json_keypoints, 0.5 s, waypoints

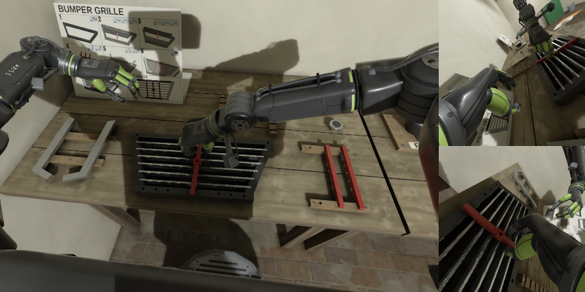R 416 105 46, 19 3 -98, -7 100 2, 26, tips 15 26 125, 23 68 125, 6 67 125, -10 41 65, -21 39 59. L 547 339 118, 6 -42 -91, -15 89 -42, 39, tips 15 -20 124, 24 -74 125, 7 -74 125, -10 -40 66, -22 -39 59. Base. Head 6 55. Camera 96 10 544, 57 6 -82, 11 -99 0
{"right": {"points": [392.3, 101.5, 163.3, 417.2, 82.2, 45.2, 414.0, 128.3, 46.0], "thumb": [14.9, 26.2, 124.5], "index": [23.5, 67.6, 125.4], "middle": [6.0, 67.4, 125.2], "ring": [-10.1, 41.0, 64.9], "little": [-21.1, 39.3, 59.2]}, "left": {"points": [539.4, 389.5, 226.5, 542.6, 365.8, 105.3, 551.5, 313.1, 130.1], "thumb": [15.1, -19.9, 124.4], "index": [23.9, -73.9, 125.3], "middle": [6.6, -73.8, 125.2], "ring": [-10.1, -40.0, 66.3], "little": [-21.6, -38.7, 59.3]}, "base": [0.0, 0.0, 0.000], "head": [0.106, 0.961]}

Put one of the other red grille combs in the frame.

{"right": {"points": [391.7, 95.0, 218.4, 416.6, 75.6, 100.3, 413.4, 121.9, 101.1], "thumb": [14.9, 26.3, 124.5], "index": [23.5, 67.1, 125.4], "middle": [6.0, 66.9, 125.2], "ring": [-10.1, 40.0, 65.8], "little": [-21.4, 39.4, 58.6]}, "left": {"points": [539.3, 389.3, 226.6, 542.5, 365.8, 105.4, 551.4, 313.1, 130.2], "thumb": [15.2, -19.9, 124.4], "index": [23.8, -73.7, 125.0], "middle": [6.8, -73.2, 125.4], "ring": [-10.2, -39.9, 66.3], "little": [-21.3, -38.7, 59.2]}, "base": [0.0, -0.1, 0.000]}
